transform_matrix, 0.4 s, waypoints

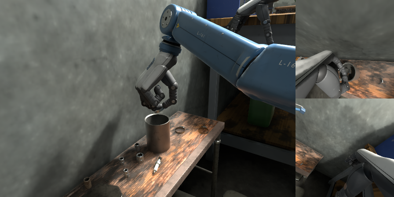R 693 -214 807, 0 0 -100, 100 0 0, 136, tips 21 -15 175, 30 148 177, 6 149 178, -18 150 173, -40 147 146. L 797 233 630, -21 -20 -96, -69 -66 29, 0, tips 24 -56 154, 27 -74 157, 9 -64 89, -14 -61 79, -31 -59 72. Camera 419 692 909, 65 -66 -37, -73 -68 -7
right matrix: 0.001 1.000 -0.002 0.693 1.000 -0.001 0.000 -0.214 0.000 -0.002 -1.000 0.807; gripper: 0.136; thumb: 0.021 -0.015 0.175; index: 0.030 0.148 0.177; middle: 0.006 0.149 0.178; ring: -0.018 0.150 0.173; little: -0.040 0.147 0.146
left matrix: 0.692 -0.690 -0.213 0.797 -0.722 -0.663 -0.197 0.233 -0.006 0.290 -0.957 0.630; gripper: 0.000; thumb: 0.024 -0.056 0.154; index: 0.027 -0.074 0.157; middle: 0.009 -0.064 0.089; ring: -0.014 -0.061 0.079; little: -0.031 -0.059 0.072

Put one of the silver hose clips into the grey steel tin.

right matrix: 0.001 1.000 -0.001 0.694 1.000 -0.001 -0.001 -0.214 -0.001 -0.001 -1.000 0.807
left matrix: 0.694 -0.689 -0.208 0.798 -0.720 -0.666 -0.196 0.233 -0.003 0.286 -0.958 0.624; thumb: 0.026 -0.065 0.149; index: 0.029 -0.065 0.152; ring: -0.015 -0.060 0.080; little: -0.030 -0.059 0.073
